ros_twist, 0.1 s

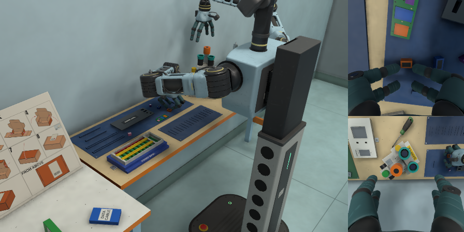R 511 -257 317, 0 0 -100, 0 100 0, 112, tips 19 -66 131, 19 66 131, -19 66 131, -19 -66 131. L 475 14 7, 2 -9 -100, 98 22 0, 20, tips 18 18 109, 19 -18 109, -19 -18 109, -19 18 109. Base. Camera -564 1216 901, 56 -66 -51, -75 -66 3

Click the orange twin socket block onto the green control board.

right_twist: {linear: {x: 0.000, y: 0.000, z: 0.000}, angular: {x: 0.00, y: 0.00, z: 0.00}}
right_gripper: {position: 0.112}
right_thumb: {thumb_x: 0.000, thumb_y: 0.000, thumb_z: 0.000}
right_index: {index_x: 0.000, index_y: 0.000, index_z: 0.000}
right_middle: {middle_x: 0.000, middle_y: 0.000, middle_z: 0.000}
right_ring: {ring_x: 0.000, ring_y: 0.000, ring_z: 0.000}
left_twist: {linear: {x: -0.002, y: -0.001, z: -0.004}, angular: {x: 0.00, y: 0.00, z: 0.00}}
left_gripper: {position: 0.020}
left_thumb: {thumb_x: 0.000, thumb_y: 0.000, thumb_z: 0.000}
left_index: {index_x: 0.000, index_y: 0.000, index_z: 0.000}
left_middle: {middle_x: 0.000, middle_y: 0.000, middle_z: 0.000}
left_ring: {ring_x: 0.000, ring_y: 0.000, ring_z: 0.000}
cmd_vel: {linear: {x: 0.000, y: 0.000}, angular: {z: 0.00}}
